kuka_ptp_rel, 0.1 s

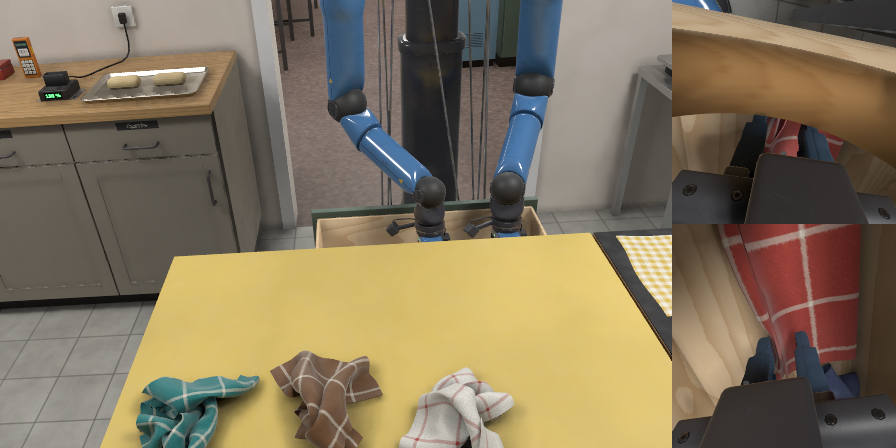R joints -38 -10 81 -7 -64 -49, 328 -53 626, 18 0 -98, 98 0 18, 24. L joints -24 -15 86 -5 -62 115, 327 125 625, 17 0 -99, 99 0 17, 33. Torso joints 681. Base. Camera 1492 -210 1547, -84 -4 -54, -1 100 -7

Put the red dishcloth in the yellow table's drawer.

R: PTP_REL {A1 0.00, A2 0.00, A3 0.02, A4 0.15, A5 -0.18, A6 -0.06}
R: GRIP(50.6)
L: PTP_REL {A1 0.11, A2 0.06, A3 0.10, A4 0.23, A5 -0.49, A6 -0.23}
L: GRIP(50.9)
